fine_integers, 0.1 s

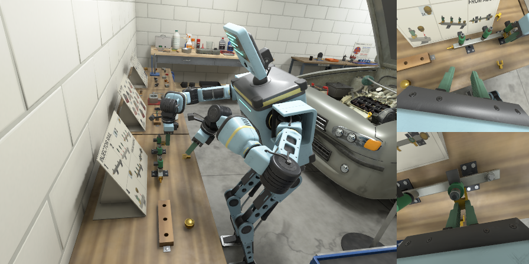R 532 -48 82, 0 0 -100, -1 -100 0, 13. L 456 215 196, 43 -25 -87, -49 -87 0, 39. Base. Camera 631 1082 729, -20 -87 -45, -98 18 8
53170,-4823,8159,31381,-226,34,1273,45618,21476,19633,28185,-7428,7471,3856,0,0,0

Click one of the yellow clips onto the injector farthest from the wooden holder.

53529,-4825,8159,31384,-237,49,0,45613,21451,19617,28183,-7428,7464,3856,-11,13,0
